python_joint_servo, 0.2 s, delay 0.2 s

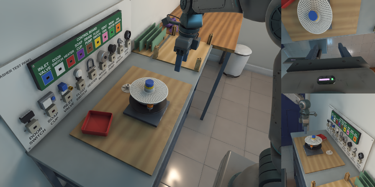R joints -6 18 -47 100 14 69 -49, 450 -248 1119, 0 0 -100, 6 -100 0, 69. Torso joints 533. Base. Camera 275 358 1527, 36 -63 -69, -85 -53 4
arm.servo_j([-0.105, 0.316, -0.828, 1.738, 0.246, 1.196, -0.852])
arm.gripper.move(0.069)
torso.move(0.533)
base.move(0.000, 0.000, 0.000)

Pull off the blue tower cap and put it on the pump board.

arm.servo_j([-0.169, 0.458, -0.772, 1.636, 0.341, 1.179, -0.777])
arm.gripper.move(0.051)
